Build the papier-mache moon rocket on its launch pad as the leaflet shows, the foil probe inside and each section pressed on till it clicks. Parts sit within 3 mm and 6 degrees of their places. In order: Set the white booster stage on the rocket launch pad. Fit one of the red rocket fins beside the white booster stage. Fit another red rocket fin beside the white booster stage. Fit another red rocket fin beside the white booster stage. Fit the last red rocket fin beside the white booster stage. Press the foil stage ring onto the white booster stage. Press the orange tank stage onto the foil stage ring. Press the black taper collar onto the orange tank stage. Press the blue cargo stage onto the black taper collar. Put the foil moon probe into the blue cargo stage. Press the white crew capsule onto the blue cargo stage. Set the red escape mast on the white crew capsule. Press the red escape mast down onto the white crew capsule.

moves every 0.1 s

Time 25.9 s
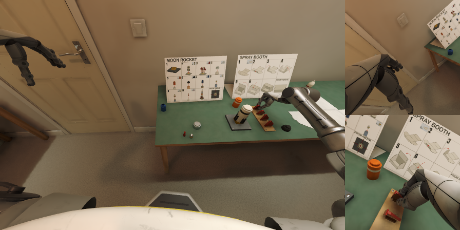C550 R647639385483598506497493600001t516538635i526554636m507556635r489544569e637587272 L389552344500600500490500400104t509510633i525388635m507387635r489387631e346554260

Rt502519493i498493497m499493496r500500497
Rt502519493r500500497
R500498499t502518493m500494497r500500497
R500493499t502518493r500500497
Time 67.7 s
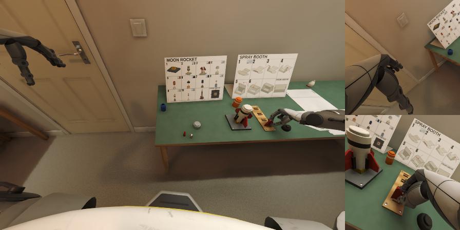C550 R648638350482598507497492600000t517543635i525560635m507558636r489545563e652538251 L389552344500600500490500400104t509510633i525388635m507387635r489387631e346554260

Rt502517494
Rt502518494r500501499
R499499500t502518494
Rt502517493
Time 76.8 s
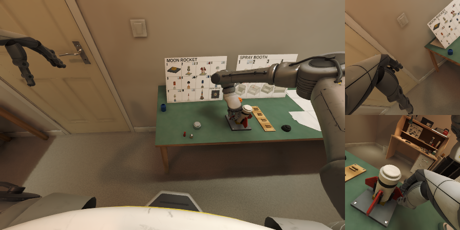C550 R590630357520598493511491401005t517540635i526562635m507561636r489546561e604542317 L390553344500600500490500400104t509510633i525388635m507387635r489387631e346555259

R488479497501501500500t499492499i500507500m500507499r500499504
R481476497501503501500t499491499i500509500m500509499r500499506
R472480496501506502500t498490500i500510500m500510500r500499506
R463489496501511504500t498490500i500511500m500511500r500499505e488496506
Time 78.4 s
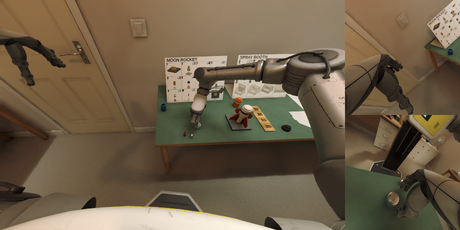C550 R536632353500600500453500411059t512513634i526589635m507588635r489543571e596542320 L390552344500600500490500400104t509510633i525388635m507387635r489387631e347554260

hold
Re501507500
Re506521498
R501500499
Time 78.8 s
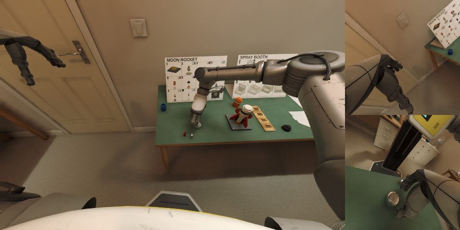C550 R536632353500600501454500411059t512513634i526589635m507588635r489543571e597543320 L390552344500600500490500400104t509510633i525388635m507387635r489387631e347554260

Re514546493
Re520566488
Re511557489
Re501545492
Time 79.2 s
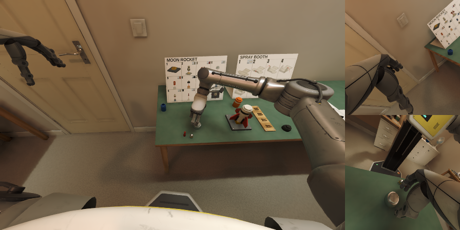C550 R536632353499600500454500411059t512513634i526589635m507588635r489543571e602561316 L390552344500600500490500400104t509510633i525388635m507387635r489387631e346554260

Re497545491
Re493546491
Re488545491
R501500499e484543491
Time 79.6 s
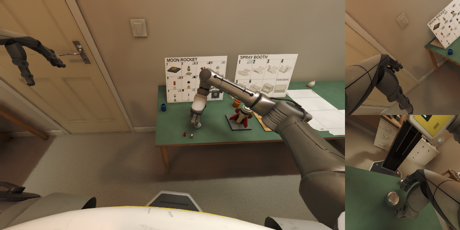C550 R536632354499600500454500411059t512513634i526589635m507588635r489543571e601580312 L390552344500600500490500400104t509510633i525388635m507387635r489387631e347555260

Re486530494
hold
hold
hold
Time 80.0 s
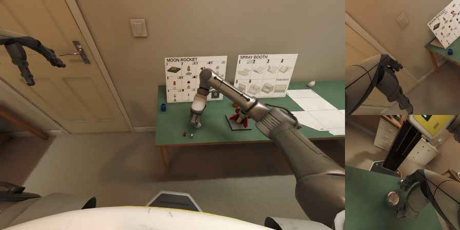C550 R536632353500600501454500411059t512513634i526589635m507588635r489543571e598588310 L390552344500600500490500400104t509510633i525388635m507387635r489387631e347554260

R504504496e504497499
R507510492e510494498
R507518492e509495498
R504522495e505495500
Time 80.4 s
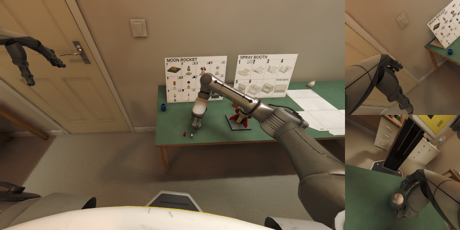C550 R538638351500600501454500411059t512513634i526589635m507588635r489543571e601586309 L390552344500600500490500400104t509510633i525388635m507387635r489387631e347554260

R502520498e500499500
R501513499
R501507498
R501502498
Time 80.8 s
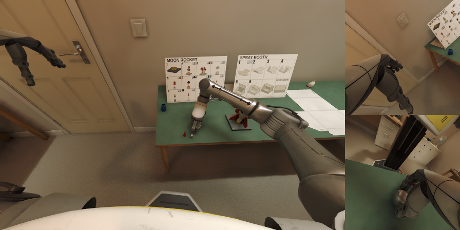C550 R538643351500600500454500411059t512513634i526589635m507588635r489543571e602587309 L390553344500600500490500400104t509510633i525388635m507387635r489387631e347555260

hold
hold
Rt501504500i500496500m500497500
R500500500t501506500i500495500m500495500
Ri500495500
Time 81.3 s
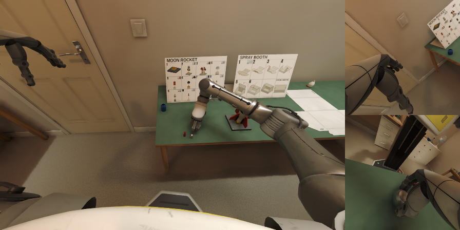C550 R538643351500600501453500411051t513518634i526585635m507585635r489543571e601587309 L390553344500600500490500400104t509510633i525388635m507387635r489387631e347555260

R500499499t501504500i500495500m500495500
Rt501504500i500495500m500495500
Rt500499500i500495500m500495500
Rt500505500i500498500m500499500
Rt501515498i499496499m499496499r500501498
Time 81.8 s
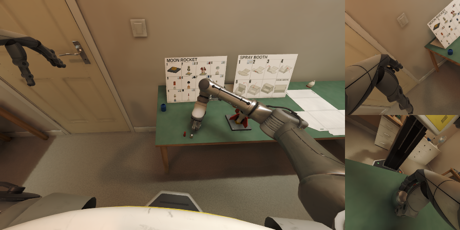C550 R538643351500600501454500411047t513517634i526580636m507581635r489543571e601587309 L390552344500600500490500400104t509510633i525388635m507387635r489387631e347555260

Rt502524495i499492498m499493497r500500497
Rt502523495i499490498m500490497r500500497
Rt502523495i499487498m500487497r500500497
Rt501522495i499486498r500500497
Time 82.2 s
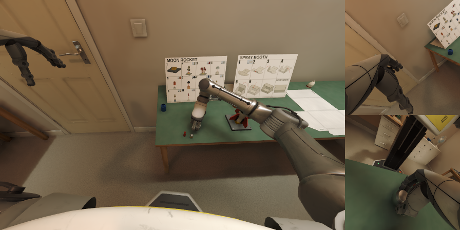C550 R538643351500600501454500411043t514522634i526581635m507581635r489543568e601587309 L390553344500600500490500400104t509510633i525388635m507387635r489387631e347555260

R501499499t501523495r500500497
R501495499t502523495m500488497r500501497
R502489499500501500500t502523494i498488497r500501497
R505480500500504500500t502524494r500501497
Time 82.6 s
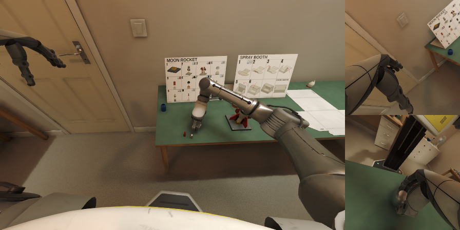C550 R538641351500600500453500412043t514521634i526580636m507580635r489544564e602586309 L390553344500600500490500400104t509510633i525388635m507387635r489387631e347555260

R511472500500509500500t502524494
R520465501500516500500t502524495i498488498r500501498
R529462502500522500500t502524495
R535460503500527501500t501524495r500502499
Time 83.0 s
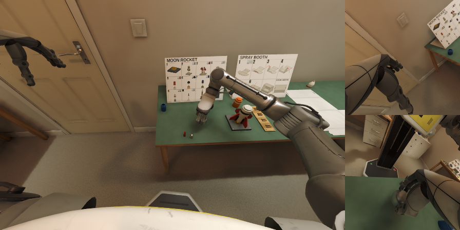C550 R544629352500600501439501421043t514521634i526580635m507580635r489545561e612580305 L390553344500600500490500400104t509510633i525388635m507387635r489387631e347555260

R537459503500530501500t501524494
R538458503499530500500t501524494e538476475
R538459503499530500500t501524494
R540463504500531501500t501524494
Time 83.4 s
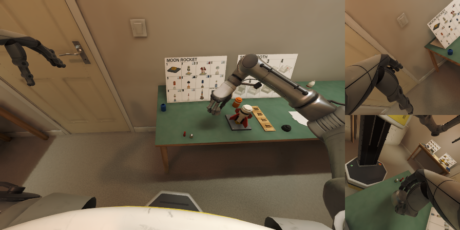C550 R561610354501600501409501459043t514521634i526580636m507580635r489547560e628570295 L389552344500600500490500400104t509510633i525388635m507387635r489387631e346555260

R542468504500531501500t501524494
R546478504500530500500t501524494
R550486504500530500500t501524494
R553494504500530500500t501523494
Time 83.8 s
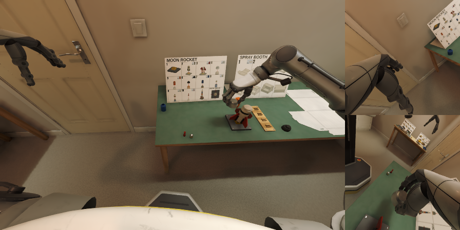C550 R580600356500600500400500504043t514521634i526580636m507580635r489547560e641563280 L389552344500600500490500400104t509510633i525388635m507387635r489387631e346555260

R553498504500529500500t501523494e520487466
R548502504501526500500t501524494e516488470
R539505503501521500500t501524494
R525510502500514500500t501524494
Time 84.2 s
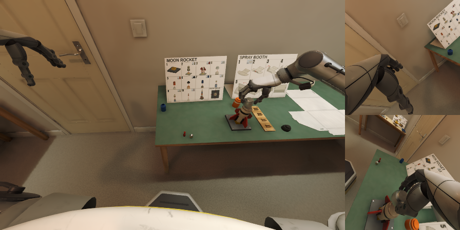C550 R600601358500600500409500541043t514521634i526580636m507580635r489547560e647559267 L389552344500600500490500400104t509510633i525388635m507387635r489387631e346555260

R513513501500507499500t501523494
R505512500t501523494
R501508499t501523494
R500503498501500500500t501523495
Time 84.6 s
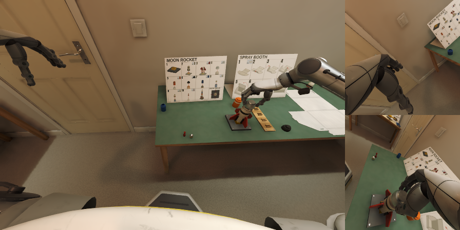C550 R604605358501600500411501546043t514521634i526580636m507580635r489547560e648560265 L389552344500600500490500400104t509510633i525388635m507387635r489387631e346554260

Rt501523495
R500500499t501523495
Rt501524495
Rt501524495
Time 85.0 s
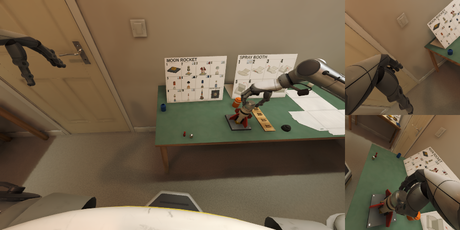C550 R604606358501600501411500546043t514521634i526580636m507580635r489547560e648560264 L389552344500600500490500400104t509510633i525388635m507387635r489387631e346555260

Rt501524494
Rt501524494
R500502499t501524494
R500504499t501524494
R500505499t501524494
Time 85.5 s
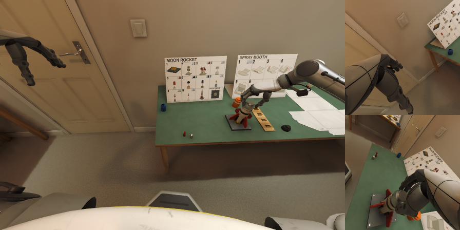C550 R604607358501600501411500546043t514521634i526580636m507580635r489547560e648561264 L389552344500600500490500400104t509510633i525388635m507387635r489387631e346555260

R500505499t501524494
R500505499t500524494
R500503499t500524494
Rt500524494
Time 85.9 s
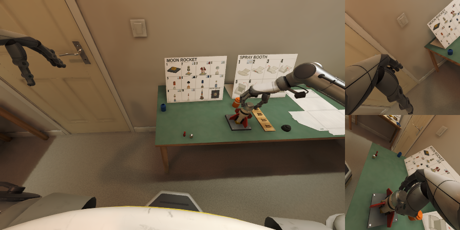C550 R604609358500600500411500546043t514521634i526580636m507580635r489547560e648562264 L389552344500600500490500400104t509510633i525388635m507387635r489387631e346554260

Rt500524494
Rt500524494
Rt500524494
R501500499t502534490i498483496m499484494
R501502499t503539487i498480495m499481493
R500504499t503541486i498478494m499479492
R500506499t503541486m500480493
R500509499t503541486
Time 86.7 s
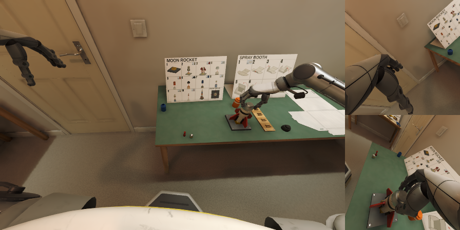C550 R604609359501600501412500547042t514521634i527579635m507580635r489547560e648562265 L390552344500600500490500400104t509510633i525388635m507387635r489387631e346555260

R501511499500500500500t503541486
R501512499t503541486
Rt505541486
R501509498499501500500t505541486
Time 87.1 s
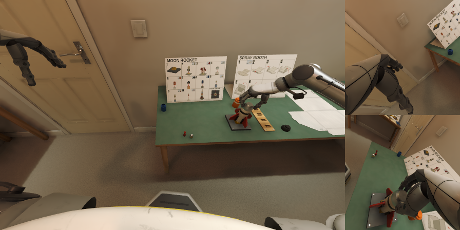C550 R604610359501600502412500547042t514521634i527579635m508580635r489547560e648563265 L390553344500600500490500400104t509510633i525388635m507387635r489387631e347555261

R501504498499502501500t505541486
R501502498499502501500t505541486
Rt504541486
Rt504541486
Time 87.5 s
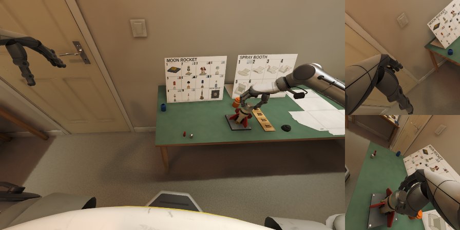C550 R604609358500600501413500549042t514521634i527579635m508580635r489547560e648562264 L390552344500600500490500400104t509510633i525388635m507387635r489387631e346554260

Rt504541486
Rt504541486
R500502499t502522495i498489498m499490497
R500501499t500500499i500499500m500499500
R501500499t500499500i500501500m500501500
hold
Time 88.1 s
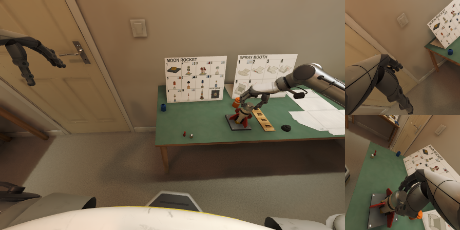C550 R604609358500600501413500549046t513518634i527580635m508581635r489547560e648562264 L390552344500600500490500400104t509510633i525388635m507387635r489387631e346554260

Rt500501500i500501500m500501500
Rt500501500i500501500m500501500
R500497499t499496500i500505500m500505500
R500493499t499492500i499509500m500509500r500498505
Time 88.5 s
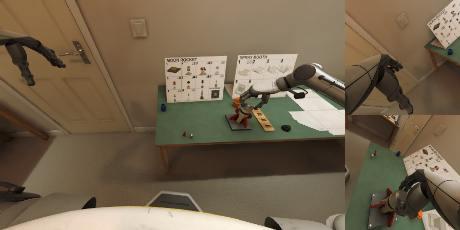C550 R604609358500600501413500549049t513518634i527582635m508583635r489547560e648562264 L389552344500600500490500400104t509510633i525388635m507387635r489387631e346554260

R500484500i499508500m500509500
R501475502t500497500i499503500m499504500r500499506
R503473510501502500500m499499500r500499506
R507478521500504500500t500501500
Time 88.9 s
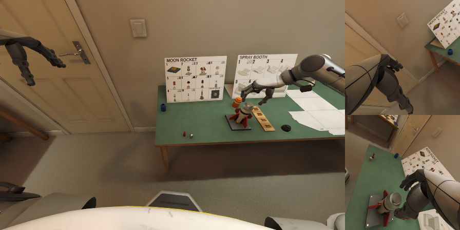C550 R604602359500600501413500549062t512511634i526589635m507591635r489545567e648559265 L389552344500600500490500400104t509510633i525388635m507387635r489387631e346554260

R511488533500505500500t500501500r500499503
R515498543500506500500t500501500r500499502
R516510546500507499500
R515521544500508499500e477510537
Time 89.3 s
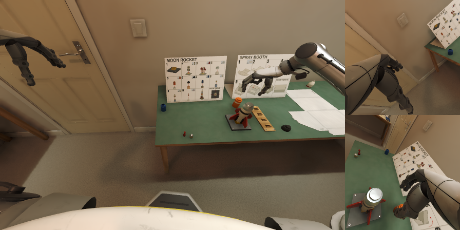C550 R610599375500600500417500556060t512512634i526589635m507589635r489543571e641561279 L390552344500600500490500400104t509510633i525388635m507387635r489387631e346554260

R513529540501508499500e477511533
R513534537501508499500
R511536532501507499500
R508534524501505499500
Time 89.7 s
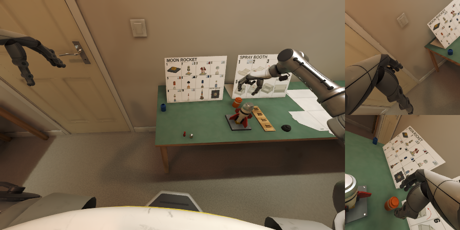C550 R616613393499600499424500566060t512513634i526589635m507589635r489543571e631566292 L389552344500600500490500400104t509510633i525388635m507387635r489387631e346555260

R506527515501504499500
R503517506
R502509500
R501504499501500499500
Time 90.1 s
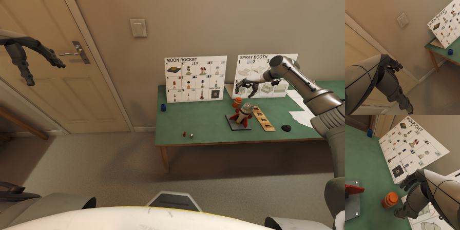C550 R617621397500600499427500568060t512513634i526589635m507589635r489543571e627569296 L389552343500600500490500400104t509510633i525388635m507387635r489387631e346555259

R500501499
hold
hold
R496502497
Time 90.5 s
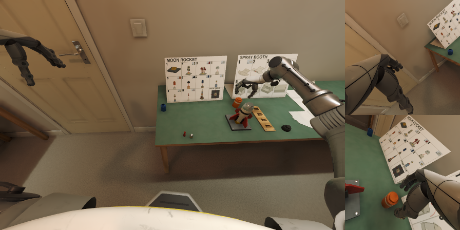C550 R617622397501600500427500568060t512513634i526589635m507589635r489543571e627570296 L389552344500600500490500400104t509510633i525388635m507387635r489387631e346555260

R493507495t500507500i499497500m500497500r500500499
R493514495t500501500i499499500m500499500r500501500
R495519496t500504500i500498500m500498500
R497522498t500499500
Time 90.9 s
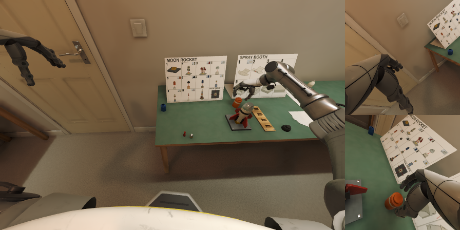C550 R615627396501600500427500568055t513516634i525587635m507587635r489544571e627573294 L389552344500600500490500400104t509510633i525388635m507387635r489387631e346555260

R499522499
R500517499r500499500
R500511498
R500504498
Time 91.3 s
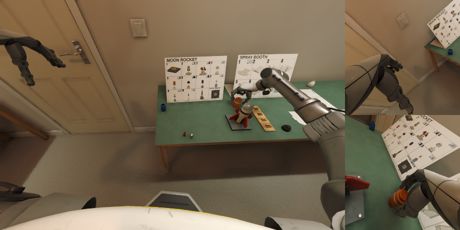C550 R614635396500600500427500568055t513515634i526586636m507587635r489543571e625577295 L389552344500600500490500400104t509510633i525388635m507387635r489387631e346555260

hold
hold
hold
R501499499t500502500i500498500m500498500
R501500499t501505500i500495500m500495500
